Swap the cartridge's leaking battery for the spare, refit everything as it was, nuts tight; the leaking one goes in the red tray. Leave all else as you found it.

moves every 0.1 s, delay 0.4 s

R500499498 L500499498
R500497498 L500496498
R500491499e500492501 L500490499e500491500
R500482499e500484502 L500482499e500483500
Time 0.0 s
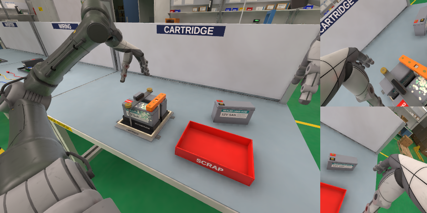C533 R582533320500600500566500575104t509490633i525612635m507613635r489613631e622501236 L475549384500600500434500425104t509510633i525388635m507387635r489387631e394554339 E542533

R500475498e500477502 L500475498e500476500
R500471498e499476501 L500471498e500472500
R500472498e498476501 L500471498e501472500
R500476498e499479501 L500476499e500477500
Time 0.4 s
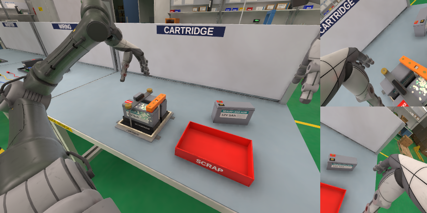C533 R582532320500600500566501575104t509490633i525612635m507613635r489613631e622501236 L475549384500600500434500425104t509510633i525388635m507387635r489387631e394554339 E542533

R500479499e500480502 L500478499e500479500
R500478499e500480502 L500478499e500479500
R500478499e500479501 L500478498e500478500
R500481498e501481501 L500481498e500481500
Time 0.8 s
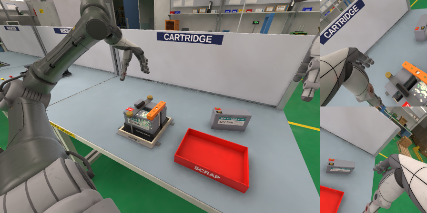C533 R582531319500600500566500575104t509490633i525612635m507613635r489613631e622500236 L475547384500600500434500425104t509510633i525388635m507387635r489387631e395552339 E542533

R500487498e502485502 L500486498e499486500
hold
hold
hold
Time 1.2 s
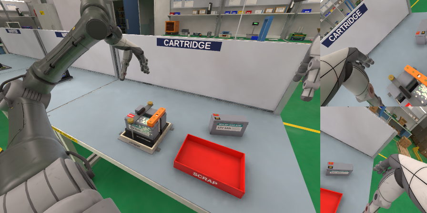C533 R582531320500600500566501575104t509490633i525612635m507613635r489613631e621501236 L475548384500600500434500425104t509510633i525388635m507387635r489387631e395553339 E542533

hold
hold
B500500502
B500502508
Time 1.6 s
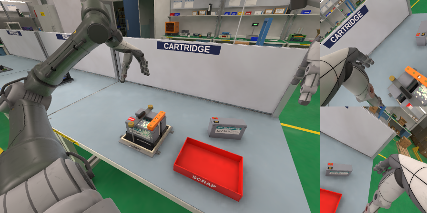C533 R582533320500600499566501575104t509490633i525612635m507613635r489613631e622501236 L475550384500600500434500425104t509510633i525388635m507387635r489387631e394554339 E542533

B500506518
R499499499 B501510530
B501513541
B501516551
B501519560
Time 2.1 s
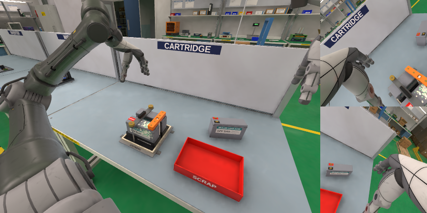C533 R582533320500600500566501575104t509490633i525612635m507613635r489613631e622501237 L475549384500600500434500425104t509510633i525388635m507387635r489387631e394554339 E542533

B501522568
B500524574
B500525579
B500526582
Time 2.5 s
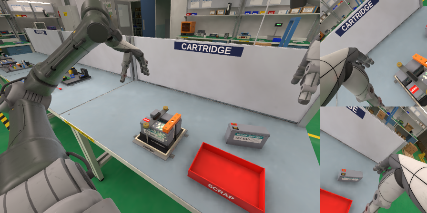C533 R582533320500600500566501575104t509490633i525612635m507613635r489613631e622501237 L475549384500600500434500425104t509510633i525388635m507387635r489387631e394554339 E542533

B501527584
B500527584
B500526582
B500524579
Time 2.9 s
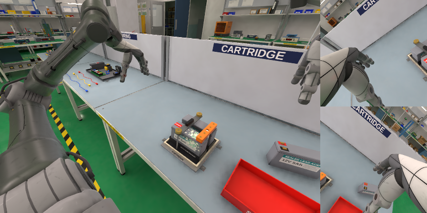C533 R582533320500600499566501575104t509490633i525612635m507613635r489613631e622501236 L475549384500600500434500425104t509510633i525388635m507387635r489387631e394554339 E542533

B501523574
B501521567
B501519559
B501516550
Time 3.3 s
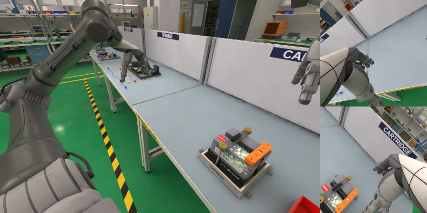C533 R582533319500600499566501575104t509490633i525612635m507613635r489613631e620501241 L475549384500600500434500425104t509510633i525388635m507387635r489387631e390554337 E542533

B500513540
B500509529
B500505518
hold
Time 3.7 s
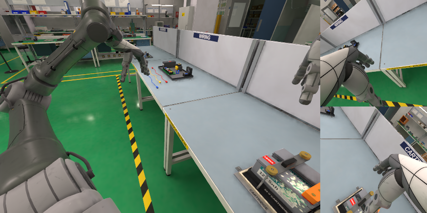C533 R582533319500600499566501575104t509490633i525612635m507613635r489613631e621501239 L475549384500600500434500425104t509510633i525388635m507387635r489387631e392553337 E542533

hold
hold
hold
hold
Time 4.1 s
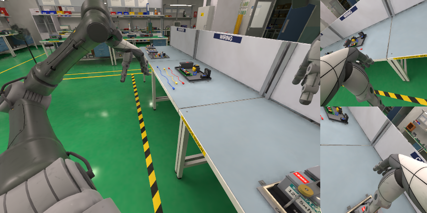C533 R583533319500600499566500575104t509490633i525612635m507613635r489613631e623501236 L476549384500600500434500425104t509510633i525388635m507387635r489387631e395553339 E542533

E497500
E480502
E451505
E416508
